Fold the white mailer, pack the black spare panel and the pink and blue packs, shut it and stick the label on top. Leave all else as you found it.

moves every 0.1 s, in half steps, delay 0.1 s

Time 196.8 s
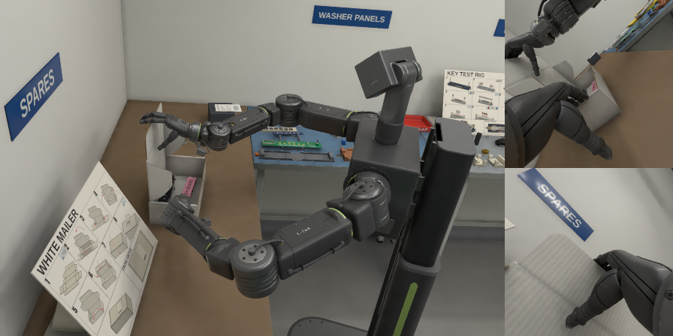C530 R436662568413550500450413500081t512489603i518589604m503590605r489590602l477588586e543655617 L466708528497593537506537407081t513510603i518411604m503408605r489410602l476412586e515667435

hold
Lm501514502
Lm501515502
hold
Lm501516502
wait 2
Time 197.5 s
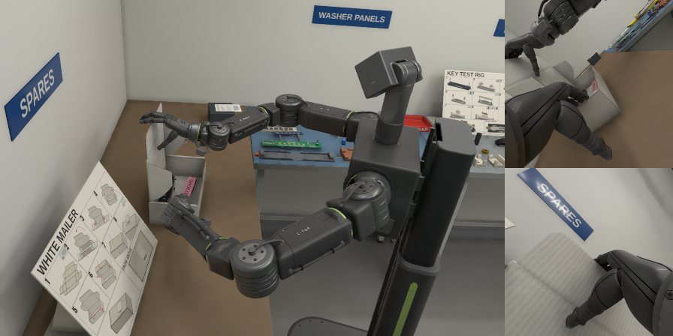C530 R436662568413550500450413500081t512489603i518589604m503590605r489590602l477588586e543655617 L466708528497593537506537407081t513510603i518411604m503409605r489410602l476412586e515667435

Lm501516502
hold
Lm501517502
hold
Li500501500
Lm501517502
Lm501518502
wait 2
Li500499500
Li500498499
Lm501518502
hold
Lm501519502
Li500498499
hold
Li500497499
hold
Lm501520502
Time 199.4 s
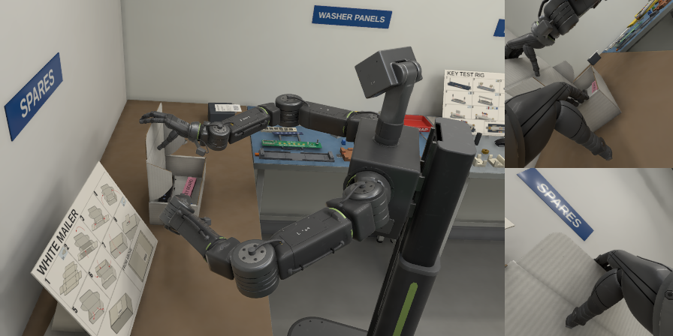C530 R436662568413550500450413500081t512489603i518589604m503590605r489590602l477588586e543655617 L466708528497593537506537407081t513510603i518412605m503409605r489410602l476412586e515667435

hold
Li500499499
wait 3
Lm501521502
hold
hold
Li500497498
hold
Li500496498
Li500496498
Li500496498
Li500495497m501522502
hold
Li500495497
R502502501 Li500495497
R509510501501500505500
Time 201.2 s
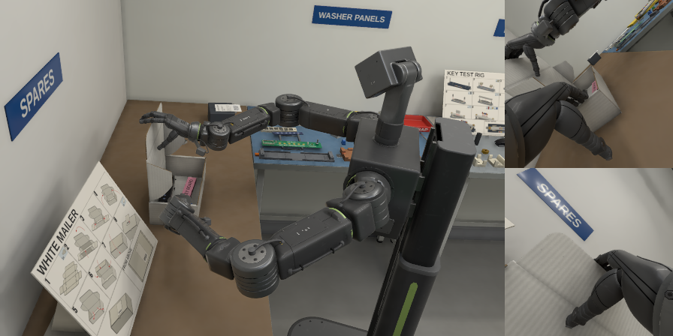C530 R436662568413550500450413500081t512489603i518589604m503590605r489590602l477588586e543655617 L466707528496593537506537407081t513510603i518410604m503410605r489410602l476412586e515667435

R518518501500500512500 Li500498499
R534522501501500522500 Li500501500
R547524502499500530500i500498501
R556528502500500537500e523560520
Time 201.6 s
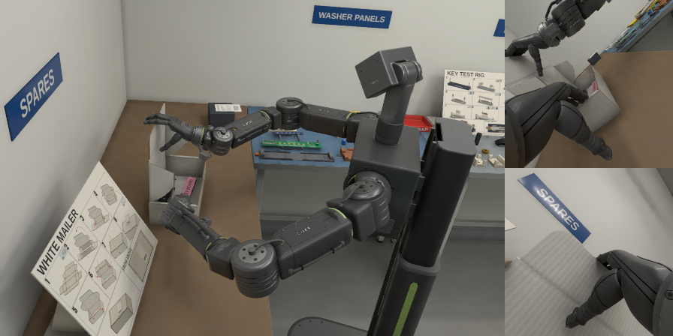C530 R438663568411545501455411500081t512489603i518592603m503590605r489590602l477589585e545658618 L466707528496593537506537407081t513510603i517411604m503410605r489410602l476412586e515667435

R556534502499498541500l499497502e522562515
R550542501498498543500i500492503e517564503 Lm501522501
R541552501498498543500i499489504l499496503e515564495
R535562499497498533500i499487505l499495503e511560488
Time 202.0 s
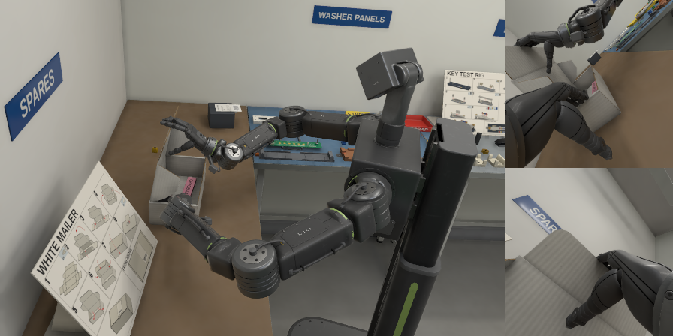C530 R448665568403523501477403499081t512489603i518597601m503590605r489590602l477591584e548667621 L467707528496593537506537407081t513510603i517412604m503410605r489410602l476412586e515667435

R528572500499498522500i499485505r500499501e510552487 Li501498499m502522501
R519576499i500482506e509542489
R516570500i500485504l499496502 Li502498499
R519564499500500500500i500485504l499497502
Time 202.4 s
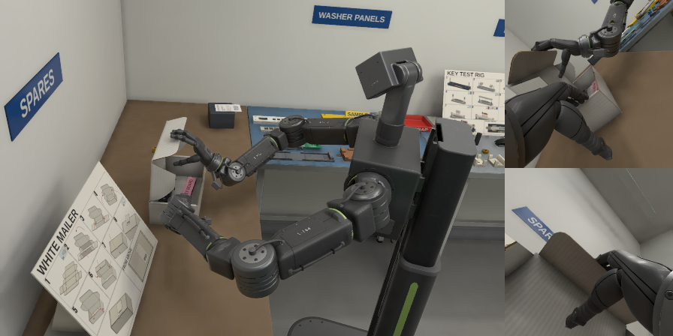C530 R454675568400507500493400500081t512489603i518587604m503590605r489590602l476587586e550676620 L466707528496593537506537407081t513510603i518412605m504411605r489410602l476412586e515667435

R523560500500500496500l500499501
R523558500501500487500i499491502l501501499e524538507 Li500497499
R523554500500500479500i499493501l501503498 Lm501521501
R516542500499500481500
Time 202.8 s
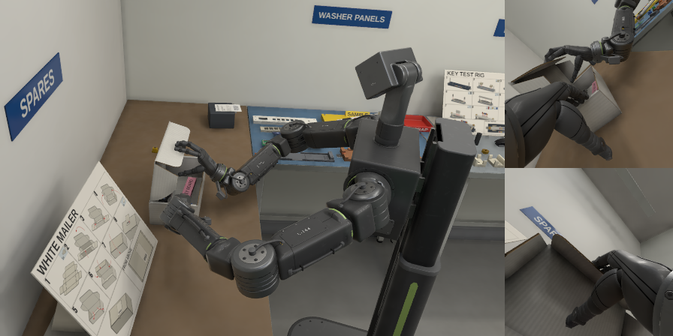C530 R457684568400509500491400500081t512489603i518584606m503590605r489590602l476585587e553681620 L466707528496593537506537407081t513510603i518411604m503411605r489410602l476412586e515667435

Li500499500
Ri500490502 Li500501500
hold
hold
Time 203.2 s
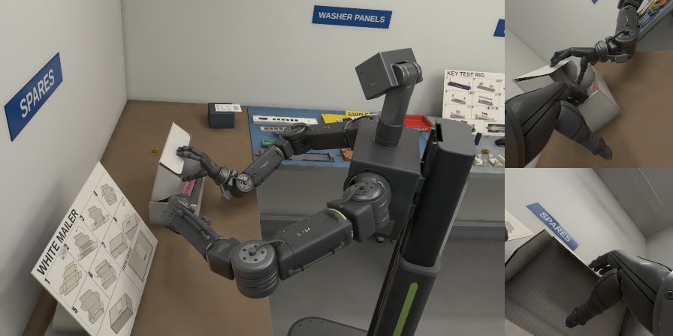C530 R459688568401516500484401500081t512489603i517586605m503590605r489590602l477586587e555683621 L467707528496593537506537407081t513510603i518410604m503410605r489410602l476412586e515667435

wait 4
R498506499
hold
hold
hold
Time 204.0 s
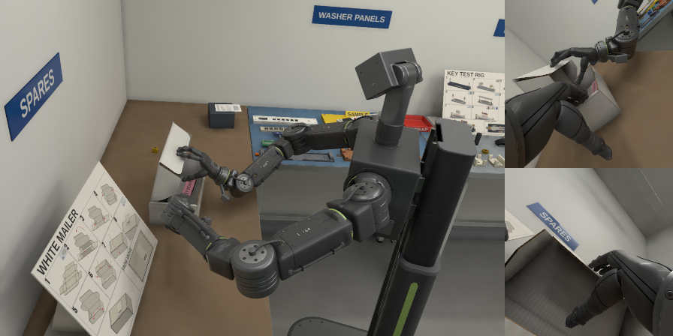C530 R459688568401516500484401500081t512489603i518586605m503590605r489590602l477587586e555683621 L467707528496593537506537407081t513510603i518410604m503411605r489410602l476412586e515667435

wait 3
Lm502521501
hold
R500494500501500494500t500509501i500493502m500495500r500496500l500497502
R501464503500500479500t500510502i500497501m500490501r500491500l500492504
R503430502501500466500t500509501i500498500m500487500r500489500l500491504
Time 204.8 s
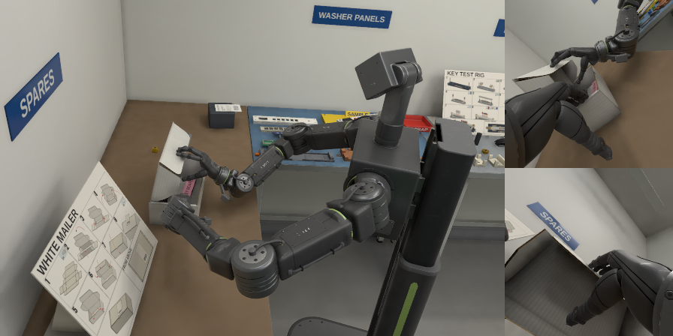C530 R459688568402518500482402500080t513494604i518586605m503587605r489587603l477585587e555683621 L466707528496593537506537407081t513510603i518410604m504410605r489410602l476412586e515667435

R506406501502498457500t500507500i500499500m500500501r500491500l500496502e502422545
R510398494503494455500i500501500m500503500r500496500l500498501e498408540
R510400483504486456500t500506501i500496501m500498500r500500499l499500500e492398530
R510404471505480459500t500508501i500493501m500494500r500499500l500498501e493396524 Lm501520502
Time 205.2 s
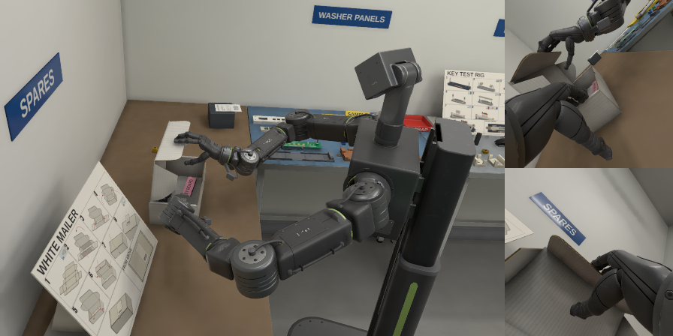C530 R460674568408540500460408499070t513503604i518585605m503585606r490578602l477579590e556673628 L466707528496593537506537407081t513510603i518410604m504411605r489410602l476412586e515667435

R509408464505476459500t500508501i500493501m500494500e490388513
R509410461505476459500t500497500i500503499m500500499r500499500e493382505 Le497498505
R508412463505476459500i500500499m500497500r500498500e493378496
R500420463505480459500t500494499m500497500e491380483 Lm500520502
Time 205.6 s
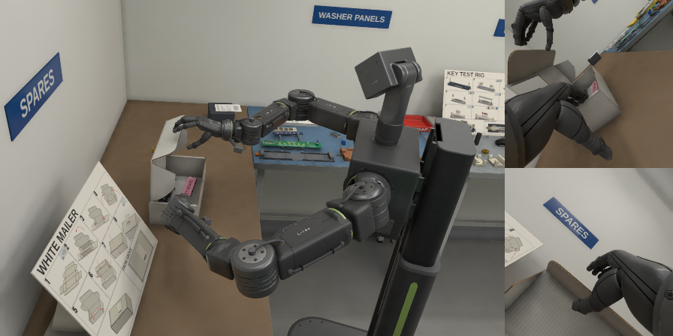C530 R461661563419558491442419492058t513509605i518579606m503579605r490578602l477577591e555655631 L466707528496593537506537407081t513510603i518410604m504410605r489410602l476412586e515667435

R478442471502492460500i500497499e481394464
R453470478502506460500i499500500m500499500
R433496484502518460500t501514500i500493501m500495500 Lm501520501
R421512489504526461500t500501500i500498500m500499500
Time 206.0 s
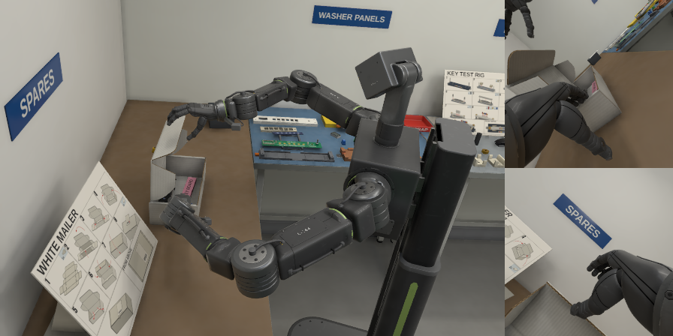C530 R459651558435575488426434486062t512503604i518578605m503576605r490576602l477577591e552637626 L467707528496593537506537407081t513510603i518410604m503410605r489410602l476412586e515667435

R414518492505530464500t500498500
R422520495505528468500m500502500
R449514496503520479500
hold
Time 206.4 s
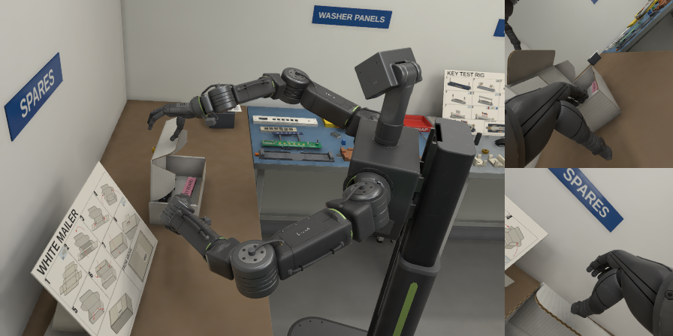C530 R445654557454589498411454498059t513504605i518576605m503575605r490576602l477577591e543631611 L466707528496593537506537407081t513510603i518410604m504410605r489410602l476412586e515667435

Rt500499500
hold
hold
R500502500 Lm501521502
hold
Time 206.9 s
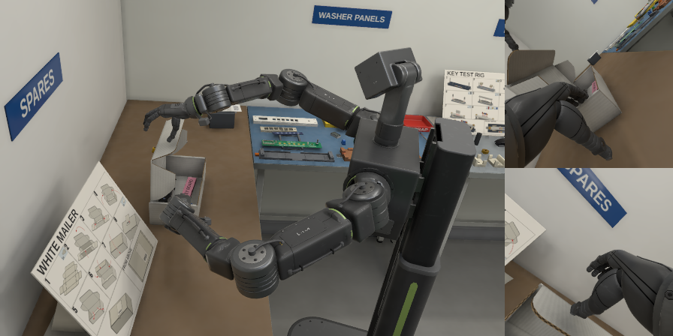C530 R443655557456590500410456500060t512503605i518576605m503575605r490576602l477577591e541630606 L466707528496593537506537407081t513510603i518410604m503410605r489410602l476412586e515667435

hold
R499502497
hold
hold
hold
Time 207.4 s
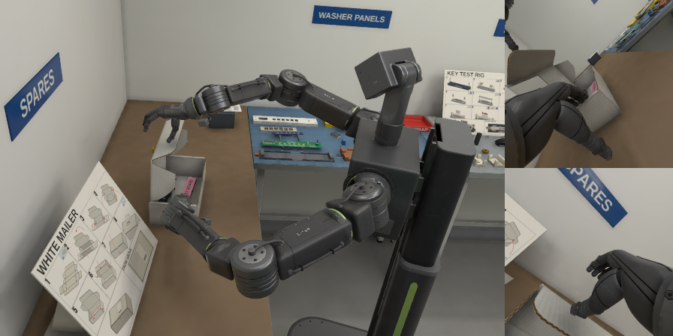C530 R443655556456590500410456500060t512503605i518576605m503575605r490576602l477577591e541631606 L466707528496593537506537407081t513510603i518410604m504410605r489410602l476412586e515667435

R502518501500500493500 Lm500521502
R502536501501500487500e494506490
R509550501501500478500e494508490
R518554501500500472500e495508493
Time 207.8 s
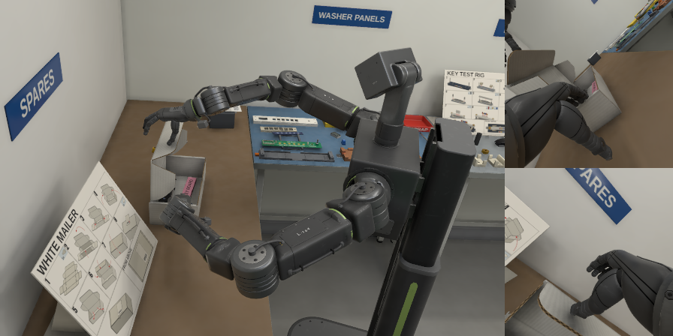C530 R443657556459591500409459500060t512503605i518576605m503575605r490576602l477577591e540631605 L467707528496593537506537407081t513510603i518410604m503410605r489410602l476412586e515667435

R524556502500500468500e496512495
R527558502500500468500e494514494
R527558502501500470500e494514494 Lm501522502
R525560501501500470500
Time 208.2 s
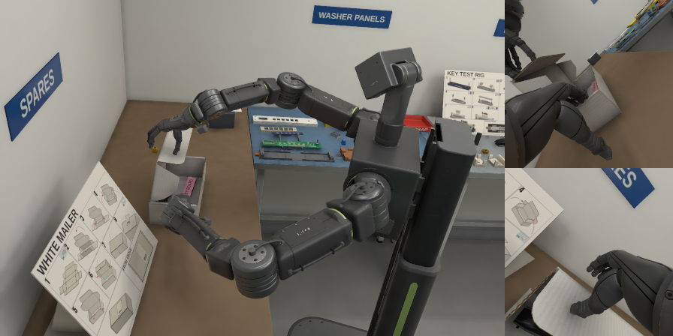C530 R448668556477597500403477500059t513504605i518576605m503575605r490576602l477577591e539633604 L467707528496593537506537407081t513510603i518410604m503410605r489410602l476412586e515667435

R524560502500500472500
R524562502500500477500t500499499
R529562503501500491500
R533560503500500507500t500499500
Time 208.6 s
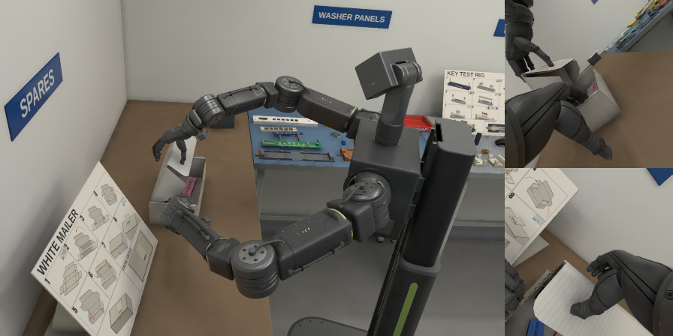C530 R452677556492600500400492500060t512503604i518576605m503575605r490576602l477577591e538635604 L467707528496593537506537407081t513510603i518410604m503410605r489410602l476412586e515667435

R537556503502500524500
R540554502500500537500
R538548501498500543500t500503501
R534542501497498545500e520534546
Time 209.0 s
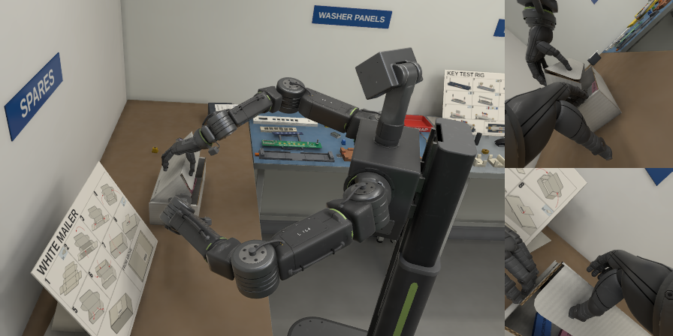C530 R458686556479598501402479501064t513499604i518576605m503575605r490576602l477577591e541639610 L467707528496593537506537407081t513510603i518410604m503410605r489410602l476412586e515667435

R523530500497498533500t499506501
R512516500
Rt499507500
Rt499507500
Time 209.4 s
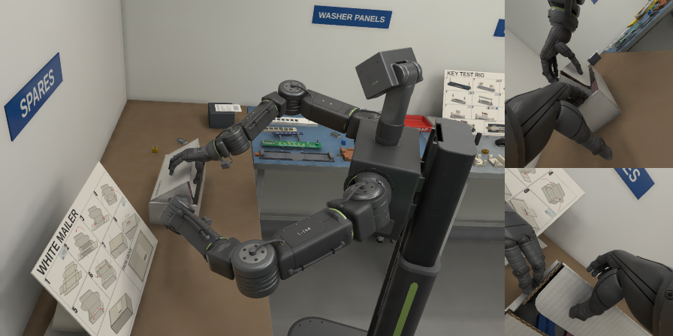C530 R462690556463593500407463500063t513500604i518576605m503575605r490576602l477577591e543643616 L467707528496593537506537407081t513510603i518410604m503410605r489410602l476412586e515667435

Rt499508500
hold
R502510501501500510500t500508501
R508522502502500524500
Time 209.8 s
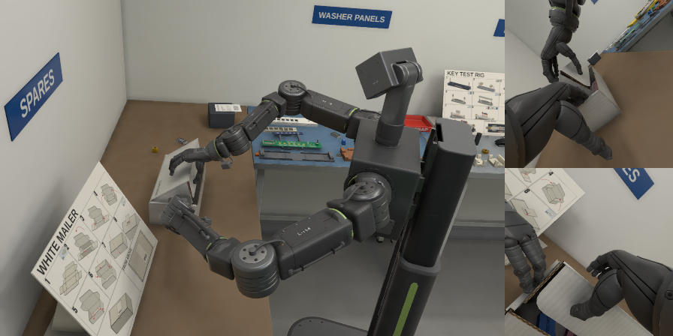C530 R462690556463593500407463500061t512502604i518576605m503575605r490576602l477577591e544643617 L467707528496593537506537407081t513510603i518410604m503410605r489410602l476412586e515667435

R518536501500500539500
R522544501498500547500 Lm502522501
R521538500498500543500
R513526501
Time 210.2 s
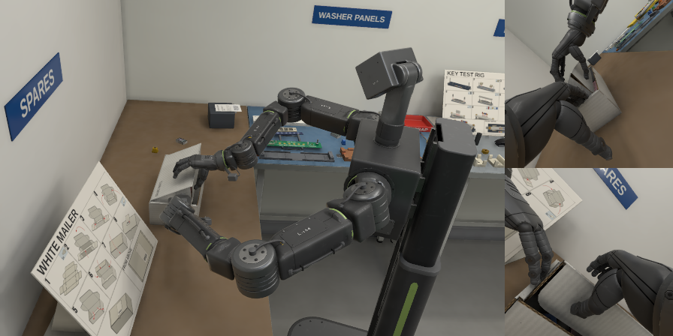C530 R464695556446584501416446500059t513504605i518576605m503575605r490576602l477577591e545651619 L467707528496593537506537407081t513510603i518410604m503410605r489410602l476412586e515667435

Lm501521501
R500504500499500506500 Lm501521501
hold
Rt499503500
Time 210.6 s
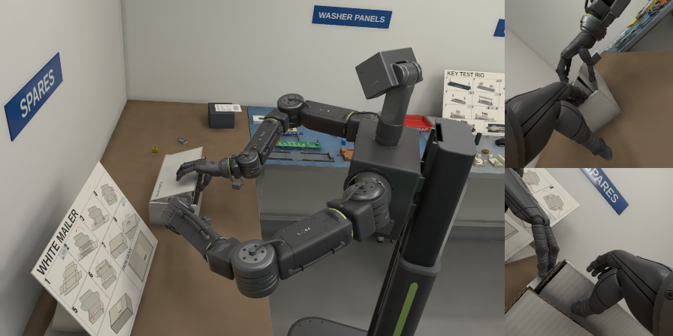C530 R466697556439579501421439500058t513505605i518576605m503575605r490576602l477577591e546657620 L466707528496593537506537407081t513510603i518410604m503411605r489410602l476412586e515667435

hold
R497500501500500500500t500502500
R499500502501500487500e497476498
R503500502500500472500t500502500
R506500501501500462500
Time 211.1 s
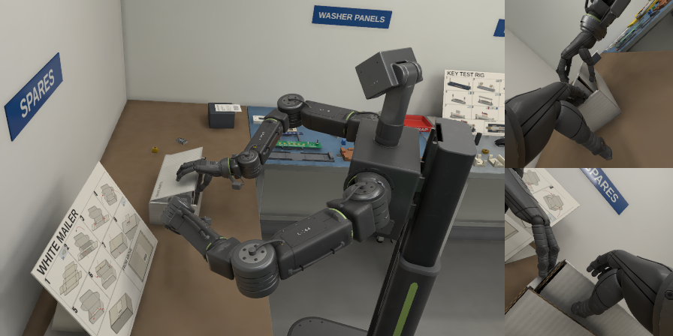C530 R466697556439580501420439500059t512504604i518576605m503575605r490576602l477577591e546656620 L466707528496593537506537407081t513510603i518410604m503411605r489410602l476412586e515667435

R509500501500500456500t499502500
R512504500500500456500 Lm501520501
R513508498500498456500t499500500e494458487
R514520499499498458500t500498500i500499500
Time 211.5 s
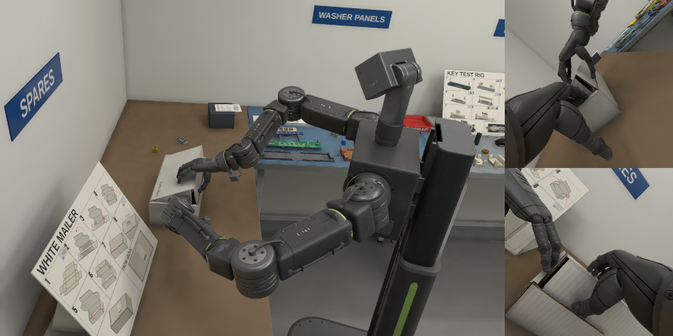C530 R467698557458591501409458501058t512505604i518576605m503576605r490576602l477577591e545649619 L466707528496593537506537407081t513510603i518410604m504411605r489410602l476412586e515667435

R513530498500500463500i500498500
R510536499500500472500m500497500
R507536500i500498500m500495500
R504526500
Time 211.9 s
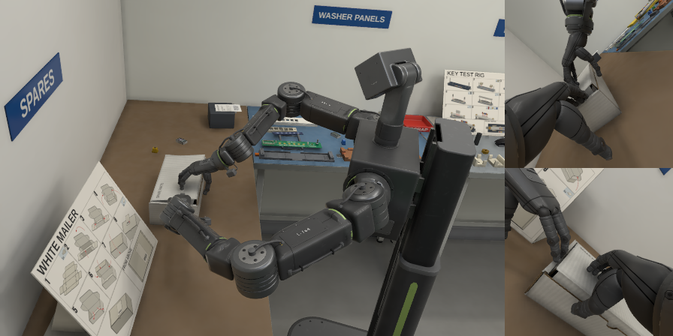C530 R470701556479598500402479500061t512504604i517576605m503579605r490576602l477577591e544645617 L466707528496593537506537407081t513510603i518410604m504410605r489410602l476412586e515667435

Rt500499500m501494500
hold
hold
R503480502t501503500i500496500r500498500l500497501 L503486502490498497500
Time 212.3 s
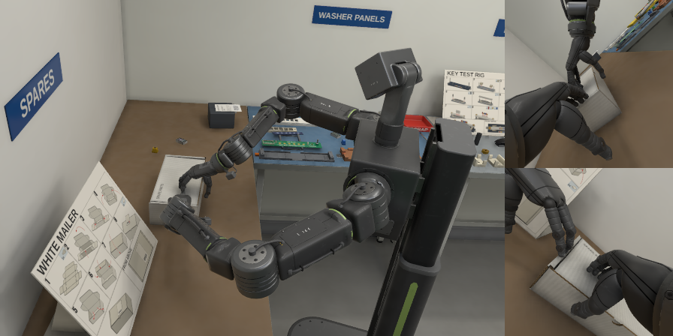C530 R471705556483599500401483500061t512503604i518575605m503578605r490576602l477577591e543647617 L466707528496593537506537407081t513510603i518410604m503410605r489410602l476412586e515667435

R507456508498500499500t501508500i500490500m500490500r500492500l500492501 L504462505487494495500m501520502
R501438538491500504500t500512500i500487500m500488500r500488500l500488501 L505446512481484493500e485438505
R498438568482500511500t500511500i500487500m500488500r500488500l500489500 L506442517476474493500m500503501
R493450600475500516500t500511500i500495500m500489500r500489500l500491499e567498585 L508444523472466493500m499486499
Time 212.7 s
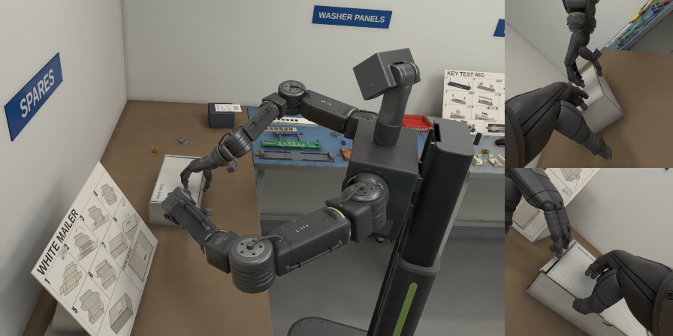C530 R471700557483599499401483500045t513510605i517566605m503569605r490569602l477569592e545644619 L466704528497595532510532406079t513510603i518410604m504428607r489410602l476412586e514663435

R493466616470500520500t500503500i500496500m500495500r500495500l500497500e576512588 L507450525470464492500m499483498
R497478625469500521500t500503500i500498500m500496500r500496500l500497500 L504454525470464492500m499487498
R503488619472500521500i500499500m500499500 L503458523472466493500
R506492586482502515500t501512497i500494499m500497499r500499500 L503468515481474496500
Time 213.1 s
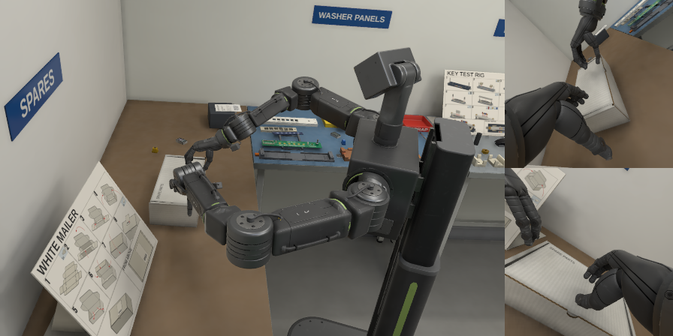C530 R470693575474595484404474504028t513518605i517559605m504560605r490559602l477561592e558645633 L467695531497599515529516406081t513510603i518410604m503413606r489410602l476412586e511650438

R505496547t500502500i500499500m499500500
Rt501510498i500495499m500497500
R501500498499500502500t499496501i500502501m500500501
L501500498500500500500
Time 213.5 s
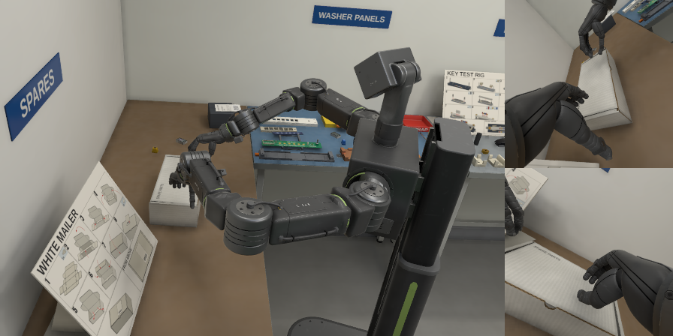C530 R470692586467592477406468507019t513525604i517556605m503558605r490558602l477560592e566648640 L467691533497600507540507409081t513510603i518410604m503411605r489410602l476412586e510645441

hold
Ri500501500
Rt500499500
hold
R503498499
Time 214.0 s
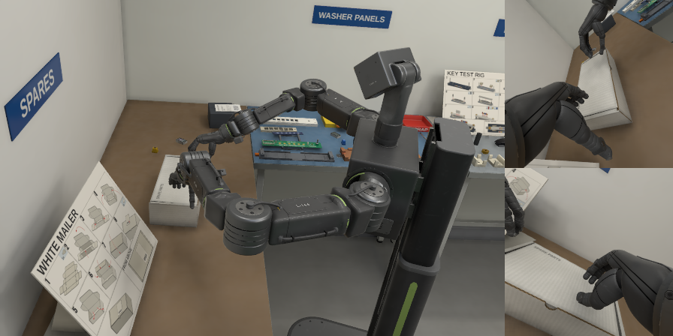C530 R470692585467591476406467507024t512521604i517557605m503558605r490558602l477560592e566648640 L467691533497600507540507409081t513510603i518410604m503411605r489410602l476412586e510645442

R503496499
hold
hold
hold
B500499500
